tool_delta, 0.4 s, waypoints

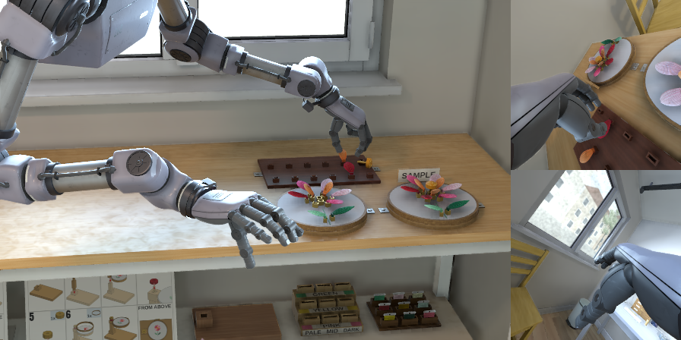R 37 678 1217, 60 71 -36, 59 -70 -40, 96, tips 15 -12 123, 26 105 124, 5 106 125, -16 106 122, -40 102 103. L 254 832 2014, 4 99 15, -96 0 27, 33, tips 15 -23 124, 23 -71 125, 5 -71 125, -11 -40 66, -27 -38 59. Base. Camera 930, 1 41 91, 100 -2 0

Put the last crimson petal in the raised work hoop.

R500500500 L468501521494503456501t500500500i500500500m500500500r500500500l500500500 B500500500
